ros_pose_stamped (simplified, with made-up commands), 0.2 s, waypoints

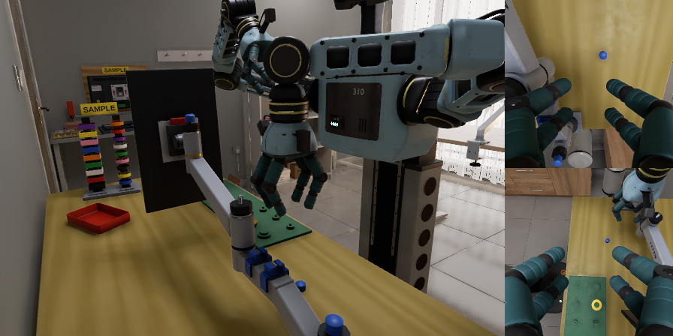R 378 35 1159, -3 65 -76, 100 4 0, 48, tips 19 -32 131, 19 32 131, -19 32 131, -19 -32 131. L 492 240 974, 0 -1 -100, -100 6 0, 35, tips 18 26 131, 19 -26 131, -19 -26 131, -19 26 131. Base. Camera 794 665 1180, -47 -84 -27, -87 49 -4
right_pose: {position: {x: 0.3784, y: 0.0353, z: 1.1585}, orientation: {x: -0.648, y: -0.677, z: -0.241, w: 0.252}}
right_gripper: {position: 0.0482}
right_thumb: {thumb_x: 0.0186, thumb_y: -0.0324, thumb_z: 0.1310}
right_index: {index_x: 0.0186, index_y: 0.0319, index_z: 0.1306}
right_middle: {middle_x: -0.0186, middle_y: 0.0317, middle_z: 0.1306}
right_ring: {ring_x: -0.0186, ring_y: -0.0317, ring_z: 0.1306}
left_pose: {position: {x: 0.4917, y: 0.2399, z: 0.9737}, orientation: {x: 0.687, y: -0.726, z: 0.003, w: 0.001}}
left_gripper: {position: 0.0354}
left_thumb: {thumb_x: 0.0182, thumb_y: 0.0256, thumb_z: 0.1308}
left_index: {index_x: 0.0186, index_y: -0.0260, index_z: 0.1310}
left_middle: {middle_x: -0.0186, middle_y: -0.0262, middle_z: 0.1311}
left_ring: {ring_x: -0.0186, ring_y: 0.0262, ring_z: 0.1309}
base: {forward: 0.0000, left: 0.0000, turn_left: 0.000}

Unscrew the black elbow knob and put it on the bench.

right_pose: {position: {x: 0.3787, y: 0.0353, z: 1.1585}, orientation: {x: -0.648, y: -0.677, z: -0.240, w: 0.253}}
right_gripper: {position: 0.0485}
right_thumb: {thumb_x: 0.0186, thumb_y: -0.0325, thumb_z: 0.1303}
right_index: {index_x: 0.0186, index_y: 0.0323, index_z: 0.1307}
right_middle: {middle_x: -0.0186, middle_y: 0.0321, middle_z: 0.1307}
right_ring: {ring_x: -0.0186, ring_y: -0.0321, ring_z: 0.1307}
left_pose: {position: {x: 0.5353, y: 0.2313, z: 1.0170}, orientation: {x: 0.700, y: -0.714, z: 0.000, w: -0.001}}
left_gripper: {position: 0.0359}
left_thumb: {thumb_x: 0.0182, thumb_y: 0.0249, thumb_z: 0.1313}
left_index: {index_x: 0.0186, index_y: -0.0265, index_z: 0.1310}
left_middle: {middle_x: -0.0186, middle_y: -0.0264, middle_z: 0.1310}
left_ring: {ring_x: -0.0186, ring_y: 0.0264, ring_z: 0.1309}
base: {forward: -0.0003, left: 0.0001, turn_left: 0.000}
